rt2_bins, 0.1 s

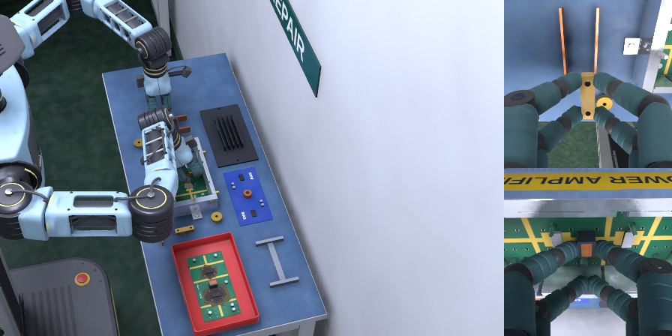R 482 -7 833, 37 1 -93, -1 100 0, 10, tips 19 -14 130, 19 12 131, -19 6 128, -19 -6 128. L 433 171 900, 0 0 -100, 1 -100 0, 7, tips 19 11 131, 19 -12 131, -19 -11 131, -19 12 130. Base. Camera 254 -1244 2349, 19 61 -77, 96 -26 3

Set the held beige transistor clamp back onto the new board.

0 128 128 128 128 128 128 255 128 128 128 128 128 128 128 128 128 128 128 128 128 128 128 128 128 128 255 128 128 128 128 128 128 128 128 128 128 128 128 128 128 128
